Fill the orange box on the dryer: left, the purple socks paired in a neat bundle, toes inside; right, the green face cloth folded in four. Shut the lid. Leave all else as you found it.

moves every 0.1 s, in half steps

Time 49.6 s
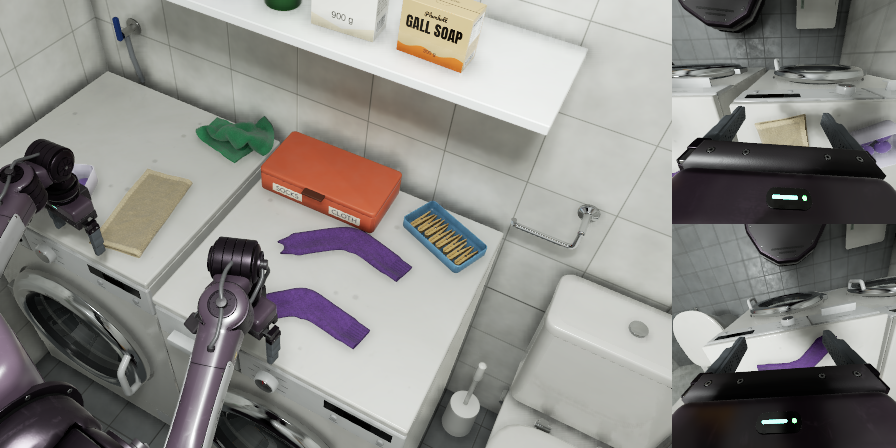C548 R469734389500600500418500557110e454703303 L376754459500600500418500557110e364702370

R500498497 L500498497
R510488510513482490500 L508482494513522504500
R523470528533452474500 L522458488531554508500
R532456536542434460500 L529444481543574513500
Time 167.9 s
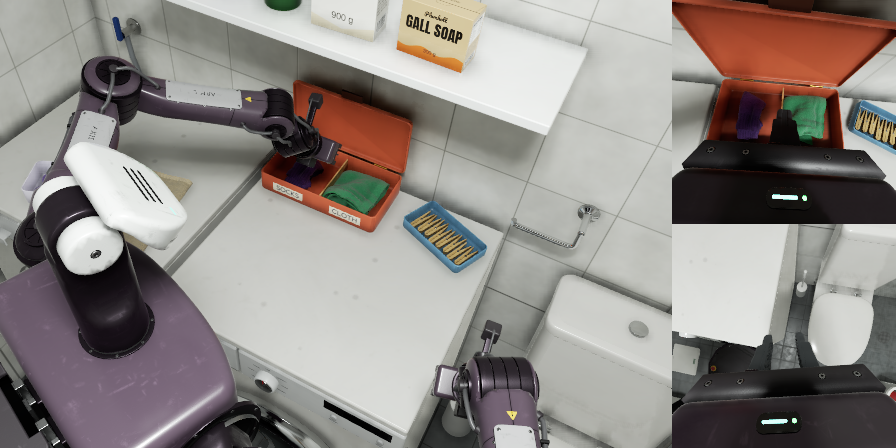C548 R560741373508590543598502478032e550666269 L503738516533571562589499454000e409661461

L513468529525500488540
L516464538528500485540
L516462538528500485540
L515464536528500485540
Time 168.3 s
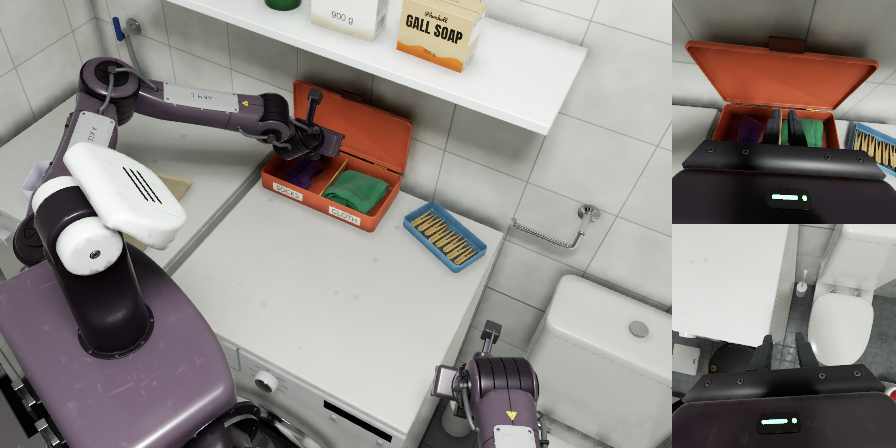C548 R560741373508590544598502478032e550666269 L507731524539554574589499454018e408662461

L516464535528500485540e506516503
L516464535528500485540
L515462536528500485533e514516503
L515462536528500485500e520518502
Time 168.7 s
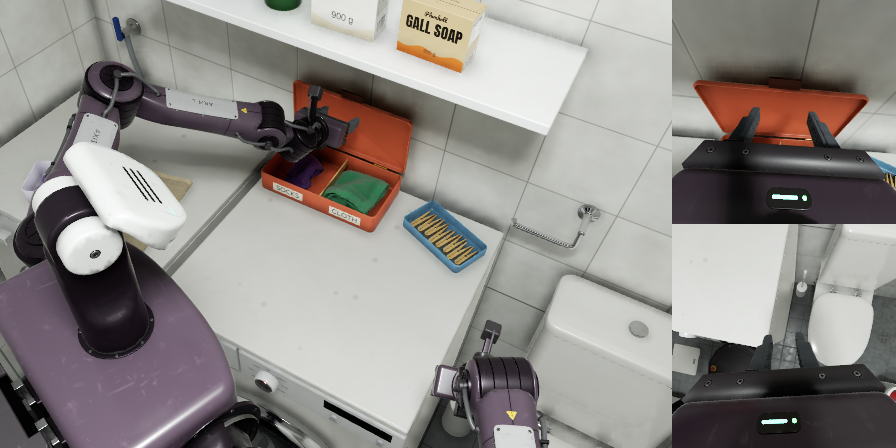C548 R560741373508590544598502478032e550666269 L511723532544533584589500454075e409664462

L516468535527500487500e521524501
L518478534520500491500e527528501
L515490534510500496500
L518498534
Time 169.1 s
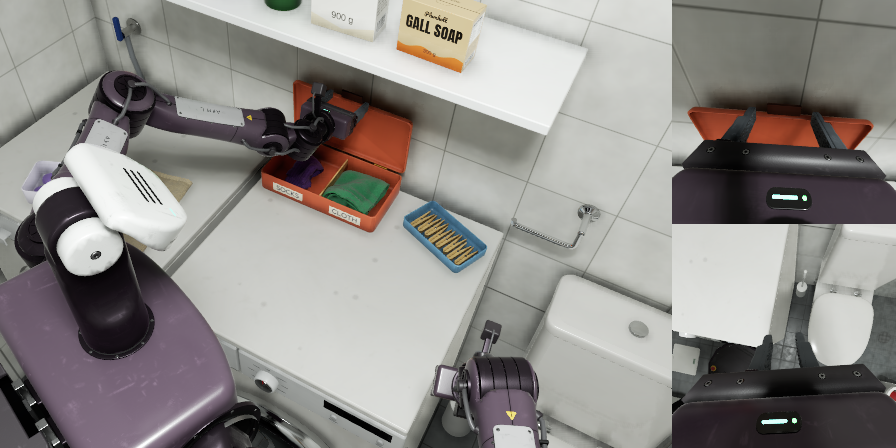C548 R560741373508590543598502478032e550666269 L514719540545518587589501454080e413669462

L518502531501500499500
L509502517
hold
hold
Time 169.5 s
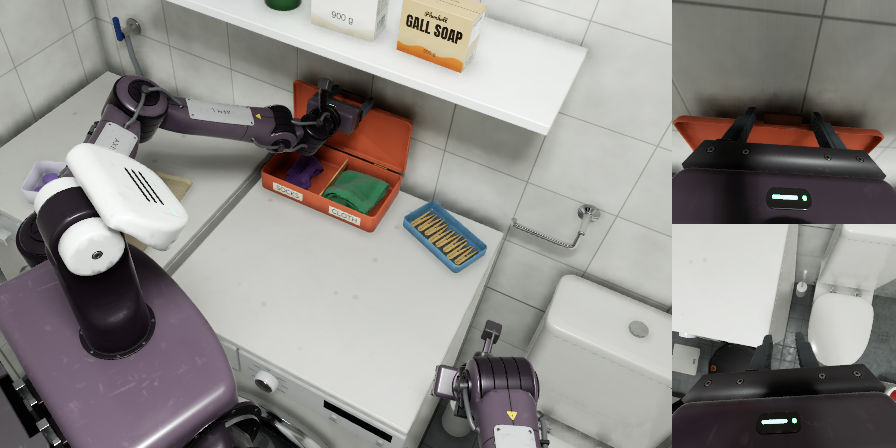C548 R560741373508590543598502478032e550666269 L517720545545517587589500454080e417671462

L496500499500500500472
hold
hold
hold
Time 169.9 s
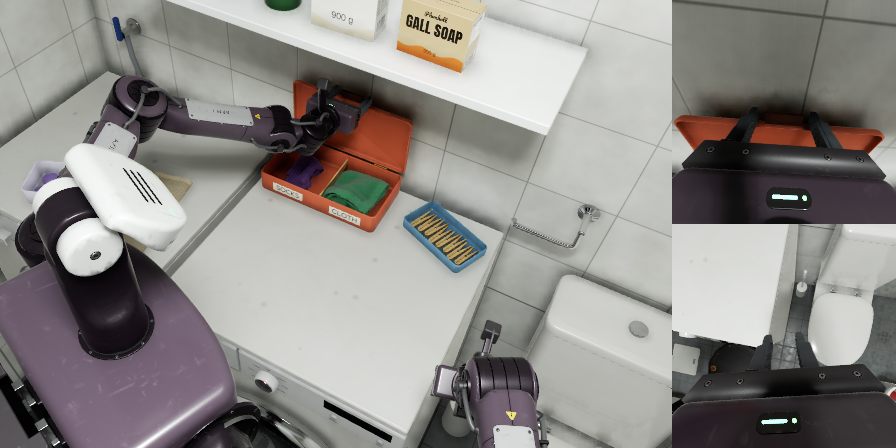C548 R560741373508590544598502478032e550666269 L517720545545517587589500454065e417671462

hold
hold
hold
L499498499500500500497
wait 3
L496500493
L491500483499500501500
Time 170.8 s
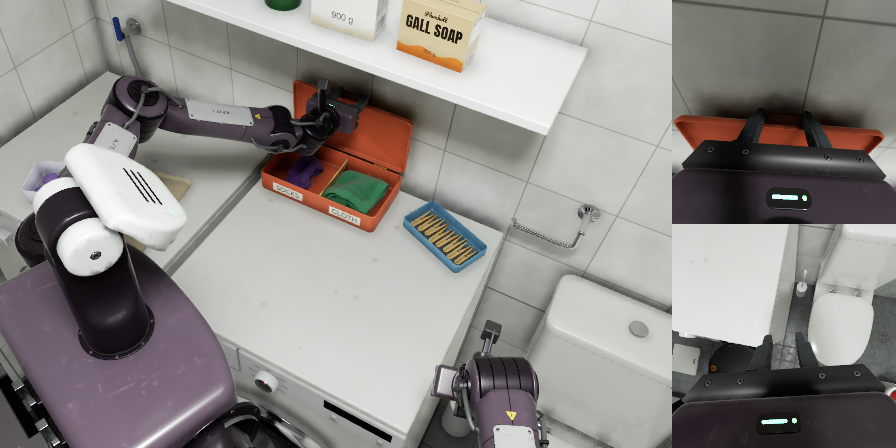C548 R560741373508590543598502478032e550666269 L517720545545516588589500454054e417671462

L481504462
L471508441494500503500
L463518429492500506500
L460526426492502506500
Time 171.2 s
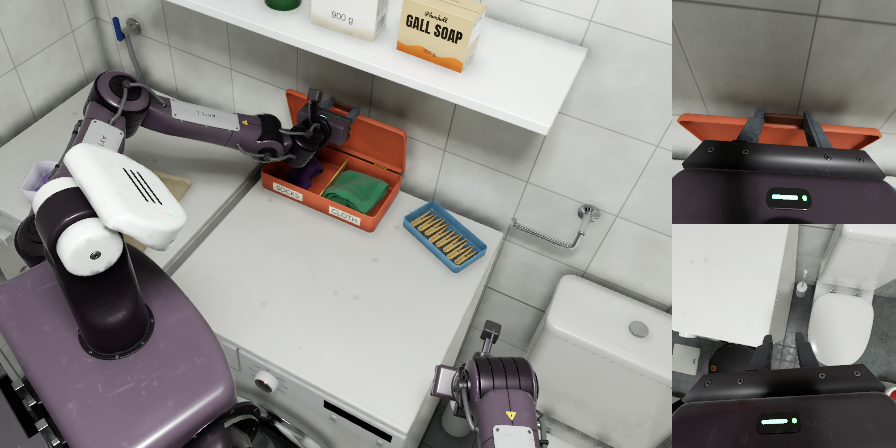C548 R560741373508590544598502478032e550666269 L511721534545519587589500454054e409669462

L462536427492500506508
L463542431492500506500e467516499
L468550436493502504506e475520501
L468556438493500504500e484522499
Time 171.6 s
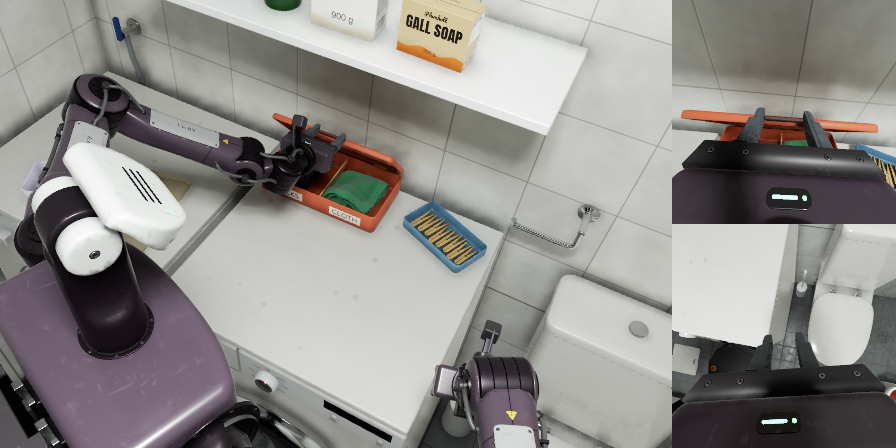C548 R560741373508590544598502478032e550666269 L503730519545524586589500454054e401671462

L471562444493500504500e492528500
L475566451494502503500e497534500
L478570459494502503500e506534500
L482570466494500503500e508540497
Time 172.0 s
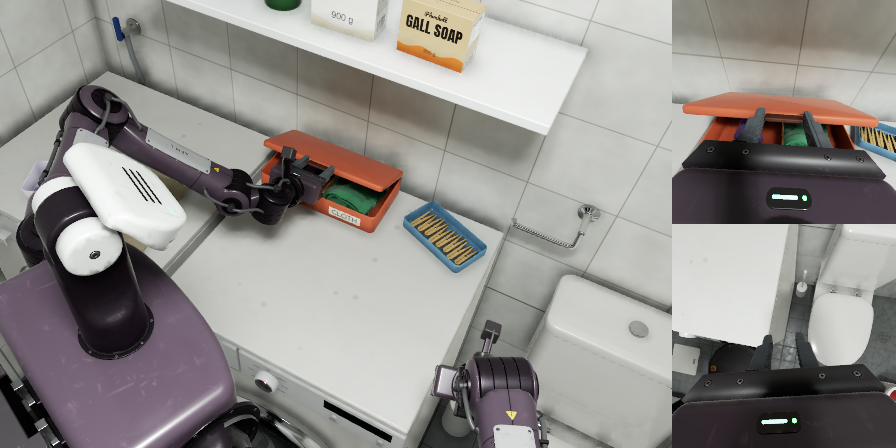C548 R560741373508590543598502478032e550666269 L498745509544529585589500454054e400677462

L487566473494500503500e511538497
L488562480496500502500
L491552486496502502500
L493540490
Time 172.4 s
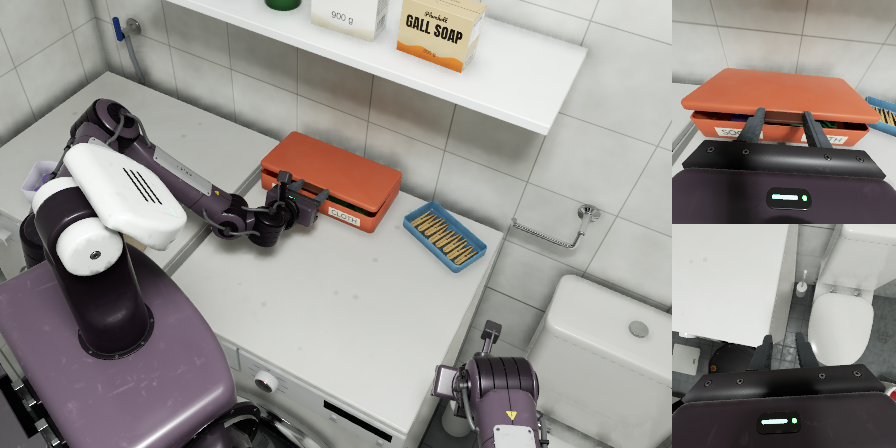C548 R560741373508590543598502478032e550666269 L496758505544532584589500454054e403684461

L496528493496500502500
L497522494497500503521
L497510494
hold
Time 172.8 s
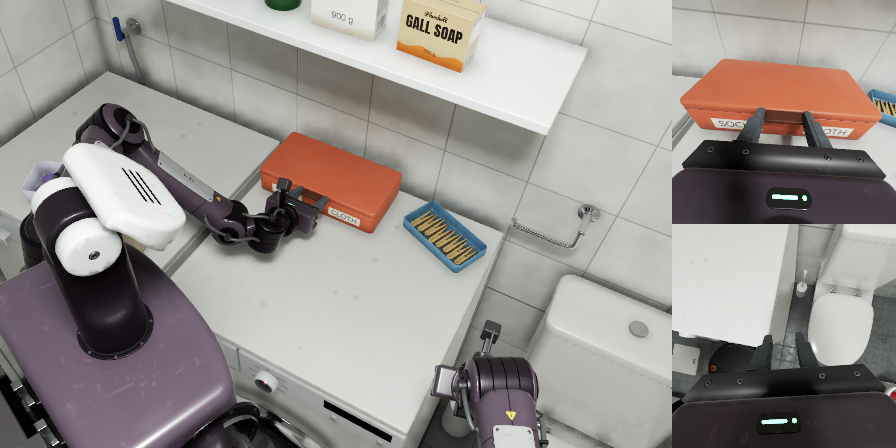C548 R560741373508590544598502478032e550666269 L496763504543533584589500454060e405685461

hold
L499498501
hold
hold
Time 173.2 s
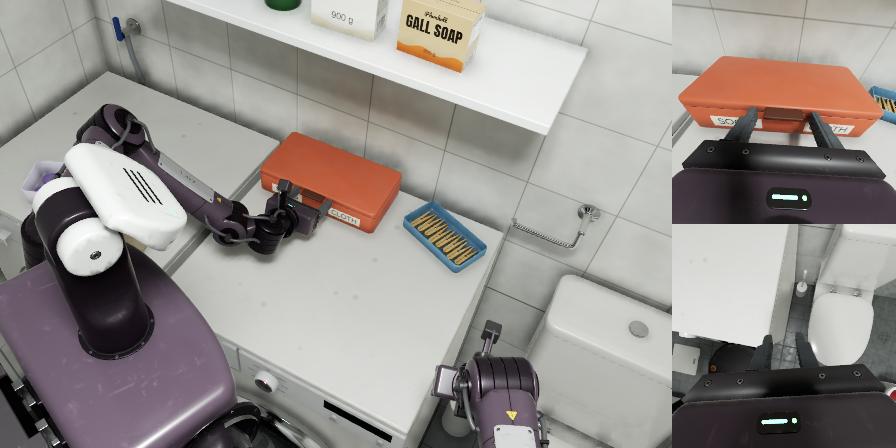C548 R560741373508590543598502478032e550666269 L496763504543534584589501454075e405686461

hold
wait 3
L500498500
hold
hold
